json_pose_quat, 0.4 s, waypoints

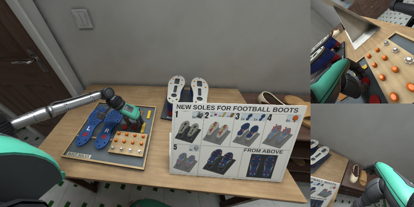R 480 -335 551, 0 0 -100, 100 0 0, 96, tips 15 -12 123, 21 106 124, 4 106 125, -13 107 122, -28 104 102. L 428 276 28, -1 3 -100, -19 98 3, 14, tips 15 -33 123, 24 -62 125, 6 -63 125, -10 -40 60, -21 -40 54. Base. Head 20 39. Camera 127 29 556, 66 27 -70, 34 -94 -4
{"right": {"position": [0.480, -0.335, 0.551], "rotation": [0.002, -0.706, -0.708, 0.001], "gripper": 0.096, "thumb": [0.015, -0.012, 0.123], "index": [0.021, 0.106, 0.124], "middle": [0.004, 0.106, 0.125], "ring": [-0.013, 0.107, 0.122], "little": [-0.028, 0.104, 0.102]}, "left": {"position": [0.428, 0.276, 0.028], "rotation": [0.006, 0.095, -0.995, -0.013], "gripper": 0.014, "thumb": [0.015, -0.033, 0.123], "index": [0.024, -0.062, 0.125], "middle": [0.006, -0.063, 0.125], "ring": [-0.010, -0.040, 0.060], "little": [-0.021, -0.040, 0.054]}, "base": [0.000, 0.000, 0.000], "head": [0.349, 0.681]}

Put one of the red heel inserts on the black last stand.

{"left": {"position": [0.429, 0.275, 0.043], "gripper": 0.000, "thumb": [0.017, -0.044, 0.120], "index": [0.023, -0.056, 0.123], "middle": [0.006, -0.058, 0.123], "ring": [-0.010, -0.042, 0.056], "little": [-0.021, -0.041, 0.052]}}
